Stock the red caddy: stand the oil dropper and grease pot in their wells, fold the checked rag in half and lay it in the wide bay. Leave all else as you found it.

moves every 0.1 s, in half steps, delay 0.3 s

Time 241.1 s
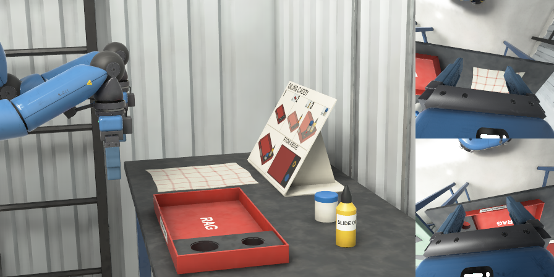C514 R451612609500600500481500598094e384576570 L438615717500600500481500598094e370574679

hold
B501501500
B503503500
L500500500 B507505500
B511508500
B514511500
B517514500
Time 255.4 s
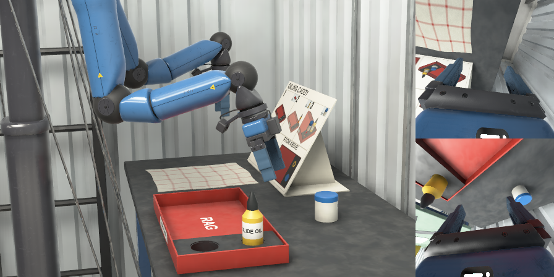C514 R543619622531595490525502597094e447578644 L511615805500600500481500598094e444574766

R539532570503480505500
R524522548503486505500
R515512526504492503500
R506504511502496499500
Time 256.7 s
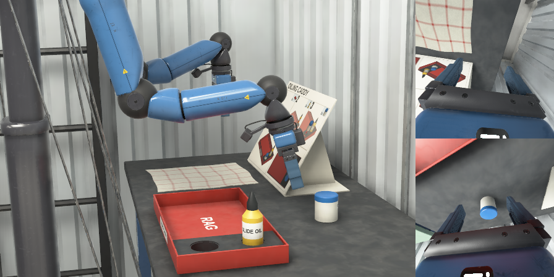C514 R556630646525597499501500600094e462576646 L511615805500600500481500598094e444574766

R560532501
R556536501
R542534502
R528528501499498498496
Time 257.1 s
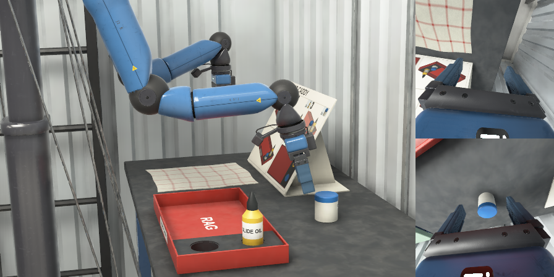C514 R564634646524597500500500600085e471573646 L511614805500600500481500598094e444574766

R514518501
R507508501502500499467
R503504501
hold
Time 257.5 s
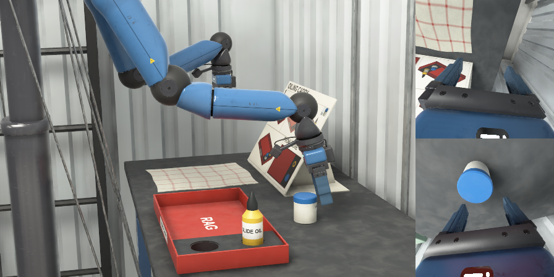C514 R574642646524597500500500600080e482568646 L512615805500600500481500598094e444574766

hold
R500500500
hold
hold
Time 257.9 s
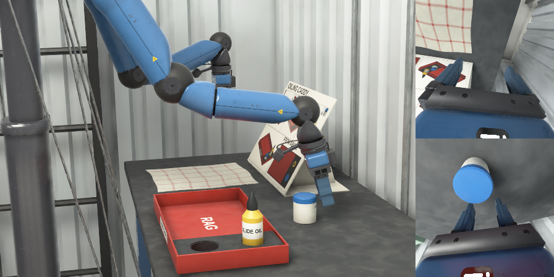C514 R575643646524597501500499600047e484567646 L511615805500600500481500598094e444574766

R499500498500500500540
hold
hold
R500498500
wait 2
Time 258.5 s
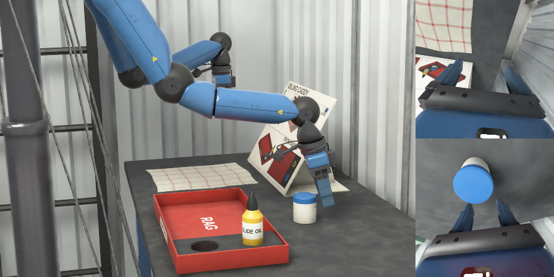C514 R575643646524597501500499600060e484567646 L511615805500600500481500598094e444574766

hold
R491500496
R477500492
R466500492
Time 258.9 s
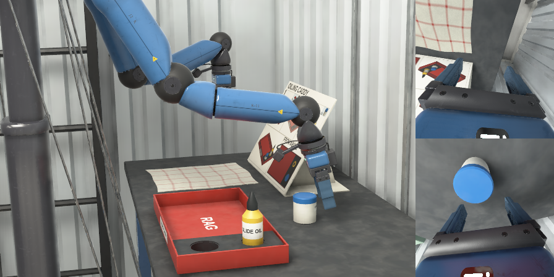C514 R575643646524597501500499600087e484567646 L511615805500600500481500598094e444574766

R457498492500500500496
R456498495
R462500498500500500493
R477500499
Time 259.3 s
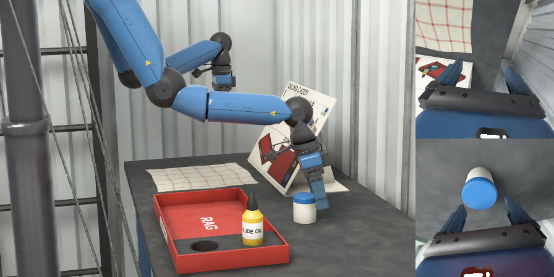C514 R570643645524597501500499600087e478570646 L511615805500600500481500598094e444574766

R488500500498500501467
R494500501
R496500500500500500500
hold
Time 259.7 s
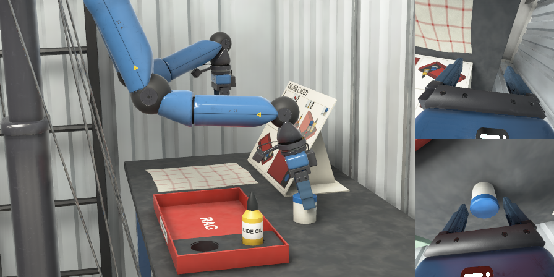C514 R563643645524597501500500600073e470573646 L511615805500600500481500598094e444574766

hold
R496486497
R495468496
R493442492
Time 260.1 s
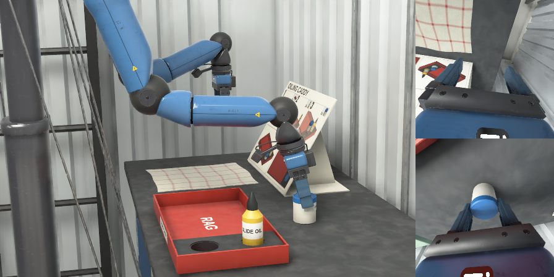C514 R562643645524597500500500600057e469574646 L511615805500600500481500598094e444574766

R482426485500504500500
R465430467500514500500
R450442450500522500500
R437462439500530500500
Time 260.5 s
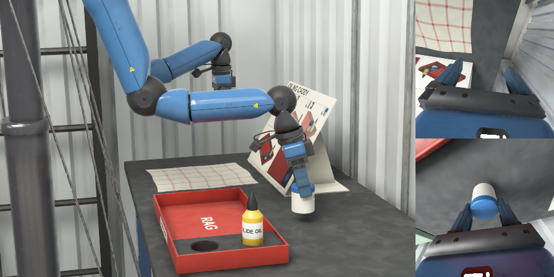C514 R561634643524597500500500600057e467574646 L511615804500600500481500598094e444574766

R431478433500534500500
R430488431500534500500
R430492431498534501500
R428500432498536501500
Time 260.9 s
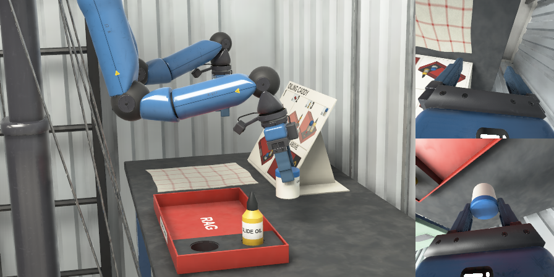C514 R549623632524597496519499598057e458577644 L511615805500600500481500598094e444574766

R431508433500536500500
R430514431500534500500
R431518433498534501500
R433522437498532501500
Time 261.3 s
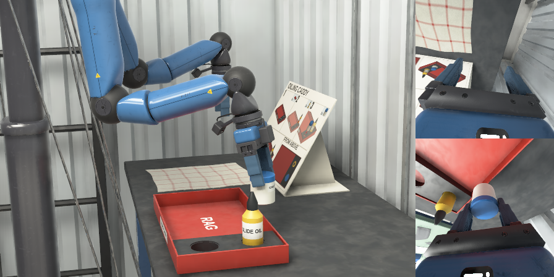C514 R533622617522597490544499590057e446578645 L511615804500600500481500598094e444574766

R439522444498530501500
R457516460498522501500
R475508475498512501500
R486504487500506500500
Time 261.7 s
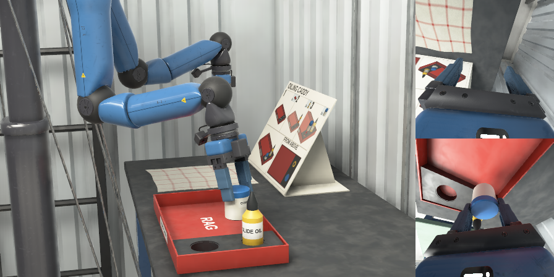C514 R518627603519597485565499576057e437579647 L511615804500600500481500598094e444574766

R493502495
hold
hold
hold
